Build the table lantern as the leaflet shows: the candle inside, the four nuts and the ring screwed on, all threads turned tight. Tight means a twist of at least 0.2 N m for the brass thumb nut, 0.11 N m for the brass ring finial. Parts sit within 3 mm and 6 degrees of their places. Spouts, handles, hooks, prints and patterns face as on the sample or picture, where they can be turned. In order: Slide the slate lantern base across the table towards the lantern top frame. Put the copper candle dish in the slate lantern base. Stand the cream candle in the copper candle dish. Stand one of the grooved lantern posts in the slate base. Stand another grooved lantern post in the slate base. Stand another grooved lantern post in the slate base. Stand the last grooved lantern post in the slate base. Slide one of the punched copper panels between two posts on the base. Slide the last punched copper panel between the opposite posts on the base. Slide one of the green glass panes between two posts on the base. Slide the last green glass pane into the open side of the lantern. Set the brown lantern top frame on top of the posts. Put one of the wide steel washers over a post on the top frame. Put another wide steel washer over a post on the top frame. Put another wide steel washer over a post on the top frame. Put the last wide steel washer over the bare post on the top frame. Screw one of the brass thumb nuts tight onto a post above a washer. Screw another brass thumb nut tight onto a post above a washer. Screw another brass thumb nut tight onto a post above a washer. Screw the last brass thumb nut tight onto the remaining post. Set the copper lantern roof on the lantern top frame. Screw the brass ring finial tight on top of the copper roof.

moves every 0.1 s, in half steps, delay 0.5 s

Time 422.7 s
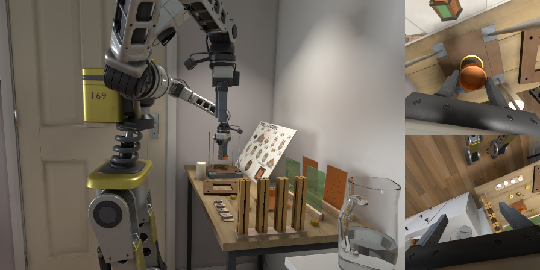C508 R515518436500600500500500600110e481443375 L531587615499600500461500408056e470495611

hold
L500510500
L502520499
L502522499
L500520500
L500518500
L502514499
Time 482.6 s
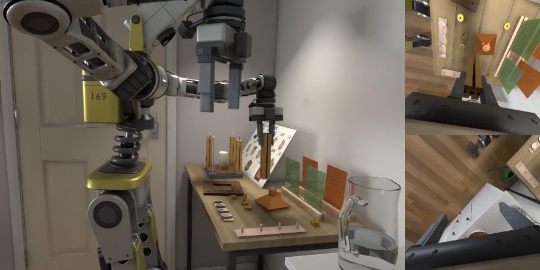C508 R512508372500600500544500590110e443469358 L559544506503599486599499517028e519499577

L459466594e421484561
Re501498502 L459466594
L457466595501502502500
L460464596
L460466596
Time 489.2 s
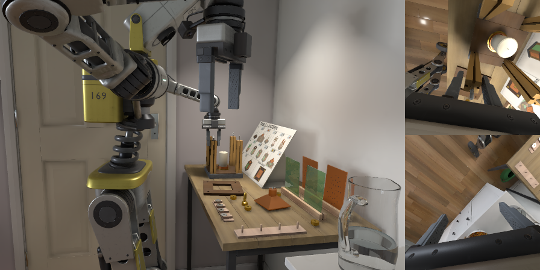C508 R512508373500600500544500590110e442468358 L518561596502599486599500514039e447488612

L501470504513500501500
hold
L500498500
hold
hold
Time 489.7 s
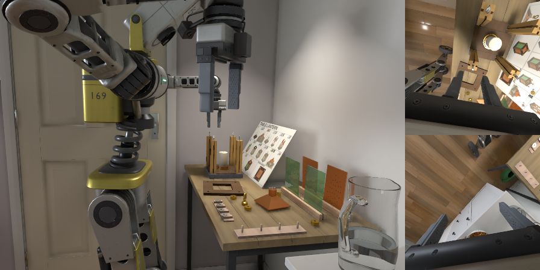C508 R512508372500600500544500590110e442468358 L518539597501600496599500514039e447489612

B500500502
B500500508
B500500516
B500500525
R501500502 L498500501 B500500533
B500500540
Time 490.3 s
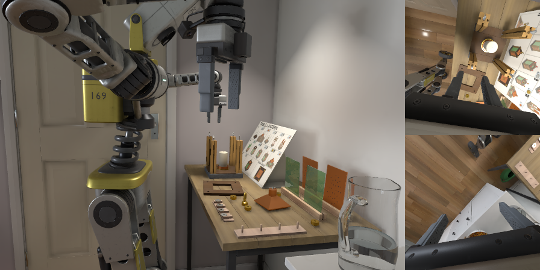C508 R512508373500600500544500590110e442468358 L518536597500600500599500514039e447489612

B500500547
B500500554
L498500501 B500500560
R501500502 B500500566
B500500570
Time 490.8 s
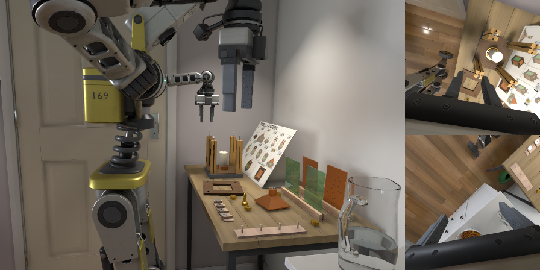C508 R523508381500600500534500594110e456468358 L505536604500600500597500525039e433489612

B500500574
B500500577
B500500579
B500500579
B500500579
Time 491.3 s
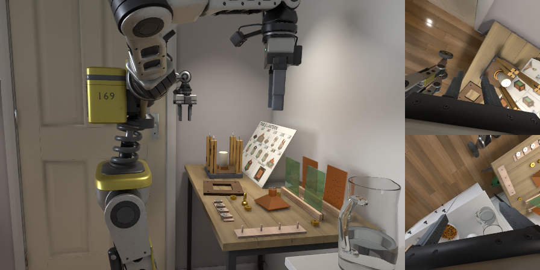C508 R545508403500600500510500599110e486468365 L474536615500600500588500547039e403489605

B500500579
B500500578
B500500576
B500500572
B500500568
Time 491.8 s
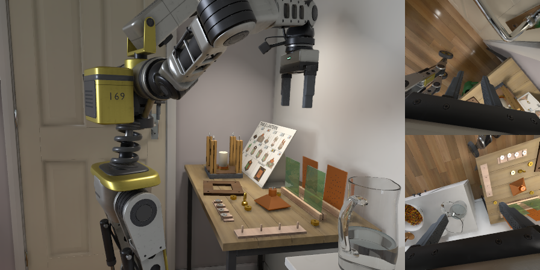C508 R565508437500600500480500598110e519468383 L433536618500600500570500571039e367489587

B500500563
B500500557
B500500551
R502500499 B500500544
L501500502 B500500537
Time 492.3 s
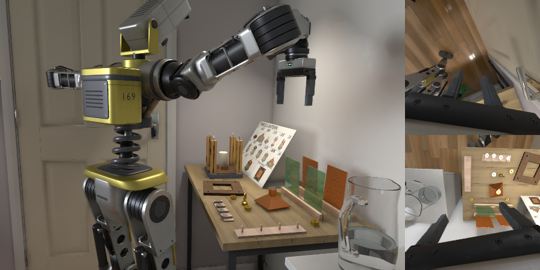C508 R572508470500600500455500589110e541468403 L398536610500600500549500587039e345489566

B500500529
B500500521
R499500498 B500500512
R501500497 L503500501
B501500500
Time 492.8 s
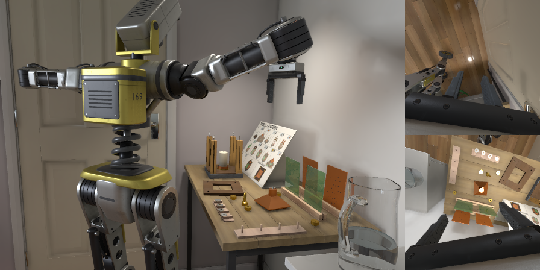C508 R572508498500600500437500578110e557468429 L371536598500600500529500596039e328489540

B503500500
B505500501
B507500501
B508500501
B509500501
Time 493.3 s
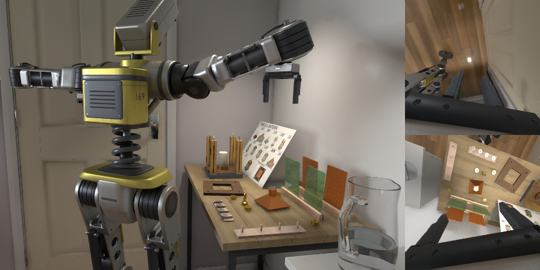C508 R572508503500600500434500575110e559468433 L367536595500600500525500597039e326489535

B509500501
B510500501
B509500501
B508500501
B507500501
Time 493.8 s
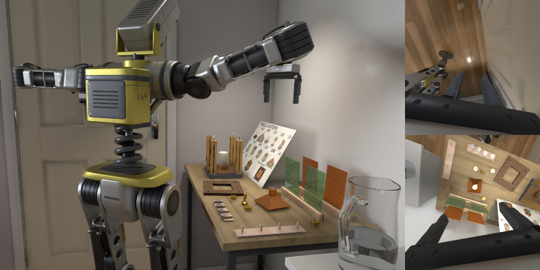C508 R573508506500600500434500575110e560468436 L368536598500600500525500597039e327489538

B506500501
B505500501
hold
hold
hold
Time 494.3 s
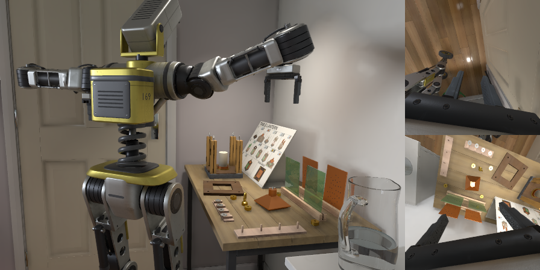C508 R575508511500600500433500575110e562468441 L370536602500600500525500597039e328489542

hold
hold
hold
hold
hold
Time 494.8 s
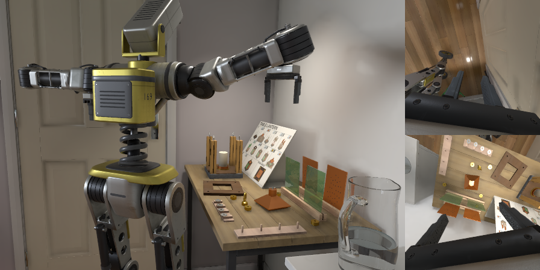C508 R575508513500600500433500574110e563468443 L370536603500600500524500597039e329489544

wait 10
B500500503
B500500516
B500500532
R499500503 L497500499 B500500541
B500500536
R500500500 B500500520
R501500497 L503500501
hold
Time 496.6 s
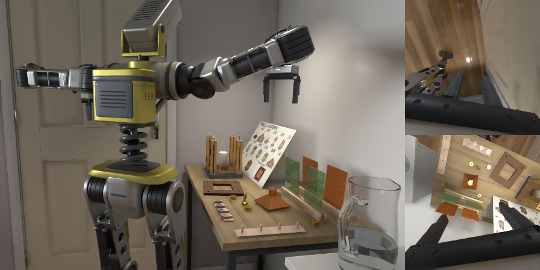C508 R575508517500600500431500572110e564468446 L366536601500600500521500598039e328489542

hold
hold
R500500500500540500500
R500500500500580500500
R500500500500592500500
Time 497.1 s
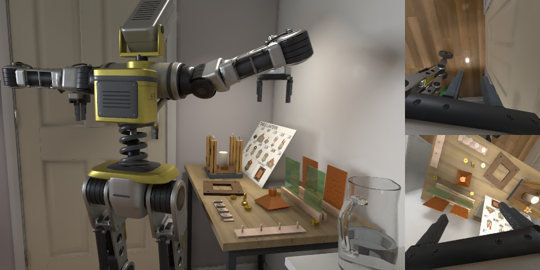C508 R572508528500600500425500566110e568468458 L357536593500600500513500599039e324489529

R500500500500592500500
R500500500500592500500
R500498500500592500500e478462500
R500498500500592500500
R500502500500586500497
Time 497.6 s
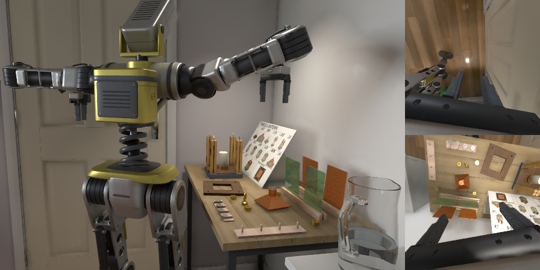C508 R572508528500600500456500590110e567465457 L357536593500600500513500599039e324489530

R507510500500558500500
R516518502500526500490
R531534504500518500500
R545552507502522499487
R556566509502528499500
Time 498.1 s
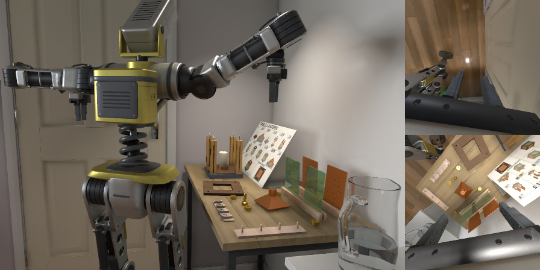C508 R572508528500600499548501588107e561454457 L357536593500600500513500599039e324489530

R563574509500534500487
R566576510500534500500
R566576510500534500487
R566576510500534500500
R566578510501534497487
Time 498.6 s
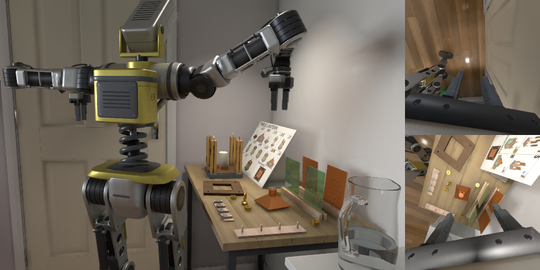C508 R580518529500600500566500575084e562455459 L357536593500600500513500599039e324489530

R566578510501536497500
R564574511502534499490
R559566509500530500500
R549556509499526498497
R535540506501518497500
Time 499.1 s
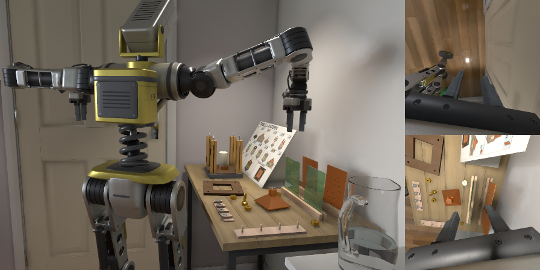C508 R600542532500600500589501546045e572468468 L357536593500600500513500599039e324489530

R522524505502512499500
R509510503
hold
hold
hold
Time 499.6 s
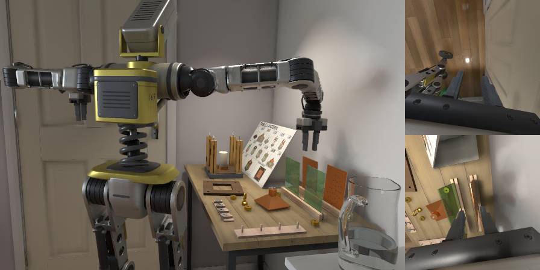C508 R615558534500600500598500520032e578488474 L357536593500600500513500599039e324489530

R500510500
R502522499
R502538499
R503550501
R500554500
R500550500
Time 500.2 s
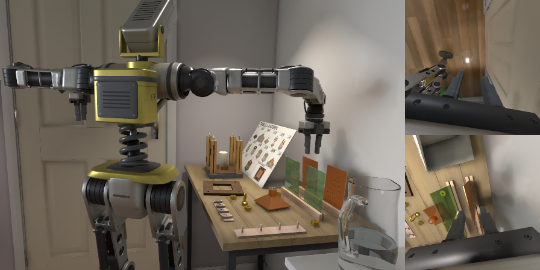C508 R616560534500600500598500518032e578491475 L357536593500600500513500599039e324489530

R500538500
R498526501
R500512500
hold
hold
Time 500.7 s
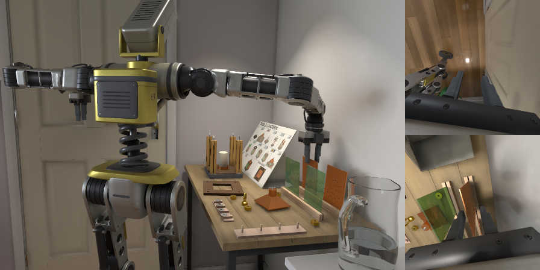C508 R616571534500600500598500518032e578499476 L357536593500600500513500599039e324489530

R500500500500500500468
hold
hold
hold
hold
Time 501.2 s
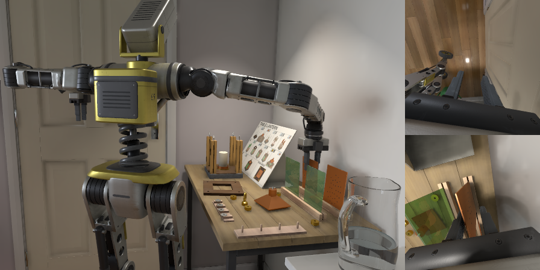C508 R616577534500600500598500518032e577503476 L357536593500600500513500599039e324489530

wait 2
Re502494503
Re503486505
hold
Re503488505
hold
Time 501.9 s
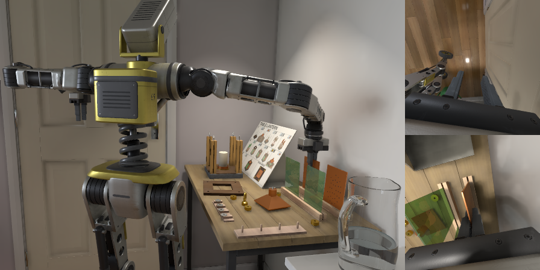C508 R616577534500600500598500518002e577503476 L357536593500600500513500599039e324489530

Re502488503
hold
Re502494503
hold
Re504492502
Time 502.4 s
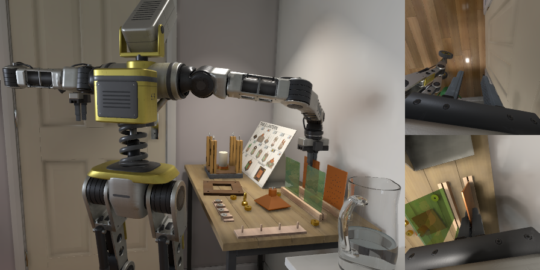C508 R616577534500600500598500518002e578500477 L357536593500600500513500599039e324489530

hold
hold
Re501494502
hold
hold
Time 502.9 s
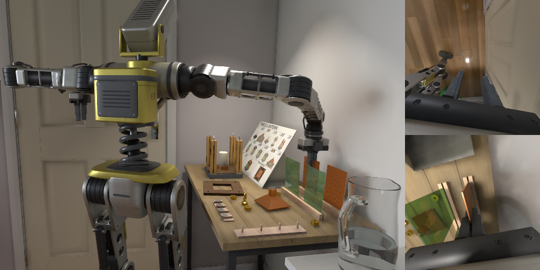C508 R616577534500600500598500518002e578497478 L357537593500600500513500599039e324489530

hold
hold
R500486500 L500498500
R500474500
R500460500
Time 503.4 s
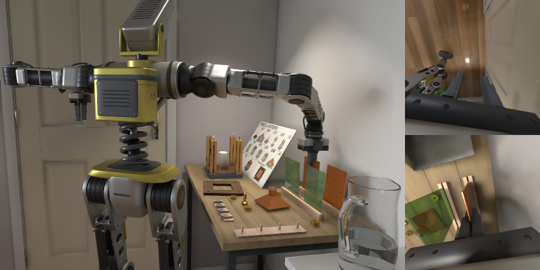C508 R616577534500600500598500518002e578496478 L357536593500600500513500599039e324488530

R501446502
R496424505500496500500
R489408512500490500500
R482400519500480500500
R475398528500472500500
R473400532500470500500
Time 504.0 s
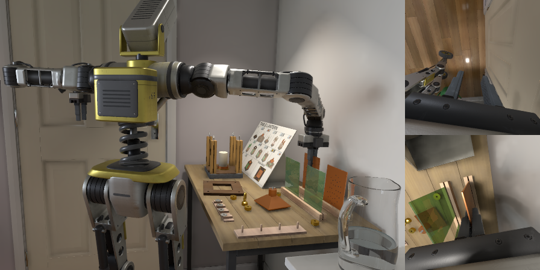C508 R616570534500600500598500518002e578494476 L357536593500600500513500599039e324488530

R470400534498468501500
R468402535500468500500
R466410539500470500500
R456432550500470500500
R443458563500468500500e502512565
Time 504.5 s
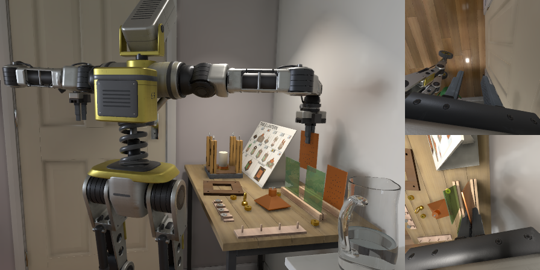C508 R612547539500600500595500532002e578491475 L357536593500600500513500599039e324488530

R434482574500468500500e499504565
R428496580500470500500e497498564
R427498581500470500500e493496569
R427498581501470502500e488498570
R427500581501470502500e485486569
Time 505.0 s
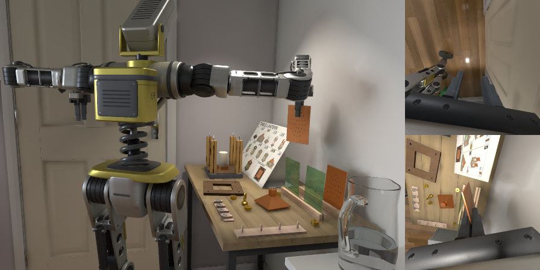C508 R602522550500600500581500559002e579494487 L357536593500600500513500599039e324488530

R427500581500468500500e482474571
R427498581500468500500e475472569
R427498581501470502500e471466569
R427498581501470502500e465462568
R428498580502470499500e457472573
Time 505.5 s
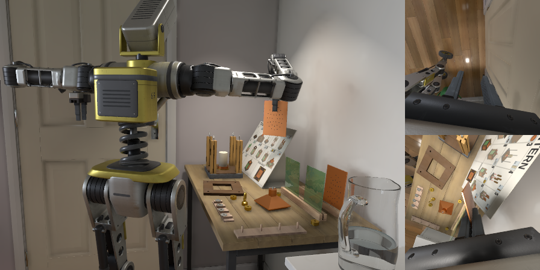C508 R583519571500600500560500580002e577494506 L357536593500600500513500599039e324488530

R427498581502470499500e448484577
R427498581501470502500
R427498581500470500500
R428500580502470499500
R430500579502470499500
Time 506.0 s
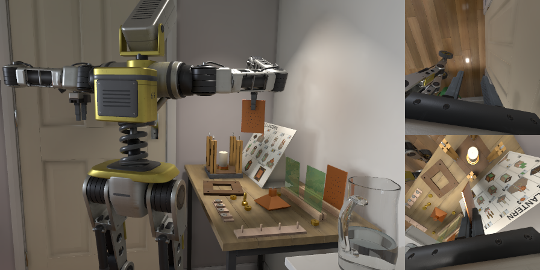C508 R562519594500600499533501594002e570486526 L357536593500600500513500599039e324488530

R434502574500472500500
R449514557500478500500
R467526538502486499500
R486532519503492501500
R496528505
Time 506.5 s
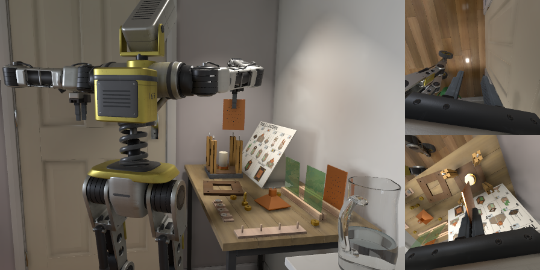C508 R540519619500600500502500600002e545481551 L357536593500600500513500599039e324488530

R500516500500500500500
hold
hold
hold
R502504499
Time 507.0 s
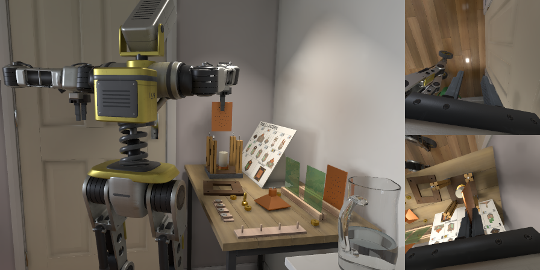C508 R529525630500600500486500599002e531483559 L357536593500600500513500599039e324488530

R500508500
R500508500
R500506500500502500500
R502504499
hold
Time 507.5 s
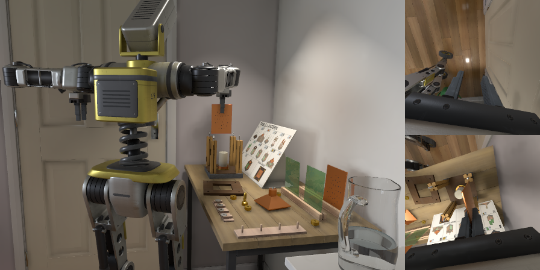C508 R529527630500600500486500599002e531483559 L357536593500600500513500599039e324488530

hold
hold
R500504500
R499512498
R499514498
